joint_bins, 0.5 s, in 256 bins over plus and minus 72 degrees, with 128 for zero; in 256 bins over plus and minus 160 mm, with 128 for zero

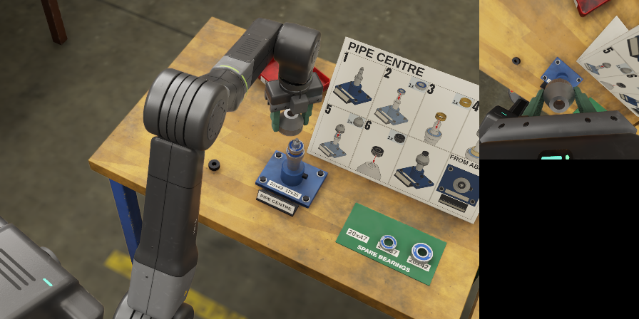R joints -3 32 73 0 75 -40, 587 -38 189, 0 0 -100, 67 -74 0, 57. Torso joints 425. Base. Camera -270 -323 1266, 54 25 -81, 44 -90 1

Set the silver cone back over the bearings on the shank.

132 127 133 128 123 124 110 128 128 128 128
